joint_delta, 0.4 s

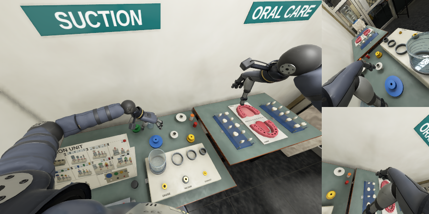R joints 74 54 -52 109 61 -91 45, 564 -258 1228, 0 1 -100, 100 1 0, 96, tips 15 -12 123, 21 106 124, 4 106 125, -13 107 122, -28 104 102. L joints 48 50 -67 104 79 -52 -28, 476 140 955, 0 0 -100, -33 95 0, 96, tips 15 11 123, 23 -104 125, 6 -105 126, -10 -40 66, -22 -39 60. Torso joints 828. Base. Camera 129 15 1540, 67 13 -73, 19 -98 0

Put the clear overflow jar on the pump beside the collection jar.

R499500500500500501500500t500500500r500500500 L507439517310500542496500t500500500i501499500m500500500r500500500l500500499
